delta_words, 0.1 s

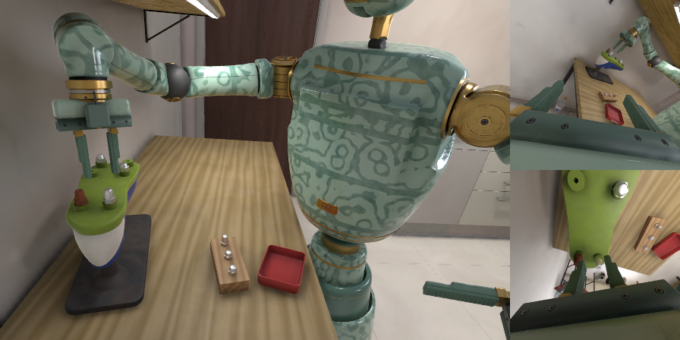R -256 239 483, 9 98 -17, 80 3 60, 34. L 235 296 223, -94 15 32, 24 -40 88, 110. Base. Camera 497, 3 41 91, 100 -8 0

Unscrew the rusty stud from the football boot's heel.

R left 15 up 3 near 22 tipaway 7 cw 14 tipleft 2 L right 0
